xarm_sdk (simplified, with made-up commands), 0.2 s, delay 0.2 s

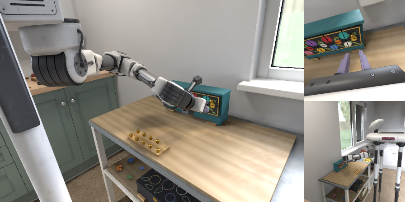R 679 -155 126, 84 1 -54, 1 -100 0, 28. Base. Camera 99 -490 427, 63 69 -36, 71 -70 -8
arm.set_servo_cartesian([679.2, -155.3, 126.1, 179.9, -57.2, 0.5])
arm.set_gripper_position(217)
base.move(0.0, 0.0, 0.0)

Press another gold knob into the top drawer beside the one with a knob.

arm.set_servo_cartesian([588.9, -128.9, 100.4, 180.2, -24.6, 0.4])
base.move(-0.1, 0.0, 0.0)
